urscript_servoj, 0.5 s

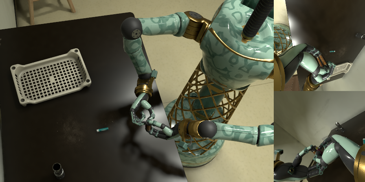R joints 115 39 5 127 -54 82 69, 427 -143 149, 48 87 5, 87 -48 -6, 2, tips 15 30 89, 15 52 92, 5 38 53. L joints 96 14 76 86 113 31 -21, 428 -133 141, 15 -99 -8, 2 -8 100, 49, tips 14 -9 105, 18 -70 105, 4 -70 105. Torso joints 552. Camera 872 -25 1172, -45 -18 -87, -51 86 9
servoj([2.0064, 0.6838, 0.0955, 2.2128, -0.9412, 1.4355, 1.2079]) # right
rq_move(250) # right
set_thumb([0.015, 0.030, 0.089]) # right
set_index([0.015, 0.052, 0.092]) # right
set_middle([0.005, 0.038, 0.053]) # right
servoj([1.6735, 0.2481, 1.3330, 1.5046, 1.9663, 0.5453, -0.3638]) # left
rq_move(101) # left
set_thumb([0.014, -0.009, 0.105]) # left
set_index([0.018, -0.070, 0.105]) # left
set_middle([0.004, -0.070, 0.105]) # left
set_torso([0.552])

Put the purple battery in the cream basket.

servoj([1.9832, 0.6841, 0.1280, 2.2443, -0.8778, 1.4775, 1.1561]) # right
rq_move(255) # right
set_thumb([0.015, 0.035, 0.087]) # right
set_index([0.016, 0.045, 0.088]) # right
set_middle([0.005, 0.038, 0.052]) # right
servoj([1.6745, 0.2478, 1.3322, 1.5040, 1.9656, 0.5449, -0.3622]) # left
rq_move(147) # left
set_thumb([0.016, -0.041, 0.097]) # left
set_index([0.017, -0.048, 0.101]) # left
set_middle([0.004, -0.058, 0.103]) # left
